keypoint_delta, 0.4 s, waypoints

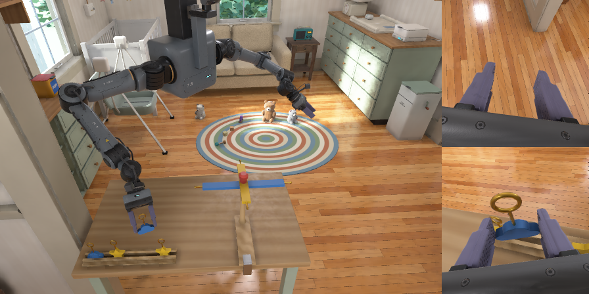R -286 791 636, 31 57 -76, -92 0 -38, 56. L 490 780 1393, 74 63 -22, -29 0 -96, 52. Base. Camera 937, -2 58 81, 100 3 0

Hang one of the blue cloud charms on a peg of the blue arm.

R519439522548501579605501535 L500500500 B500500500
